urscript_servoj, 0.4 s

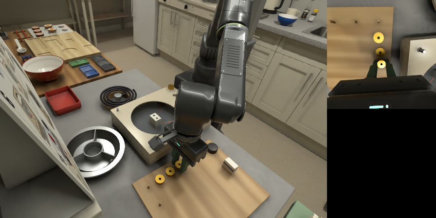R joints -38 51 64 0 65 38, 580 323 882, 0 0 -100, -1 -100 0, 22. Torso joints 415. Base. Camera 841 507 1345, -53 -55 -65, -76 65 8
servoj([-0.6616, 0.8871, 1.1222, 0.0046, 1.1303, 0.6707])
rq_move(204)
set_torso([0.415])
set_base([0.000, 0.000, 0.0000])

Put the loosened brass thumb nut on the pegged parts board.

servoj([-0.6640, 0.8851, 1.1307, 0.0015, 1.1204, 0.6742])
rq_move(169)
set_base([0.000, 0.000, 0.0003])
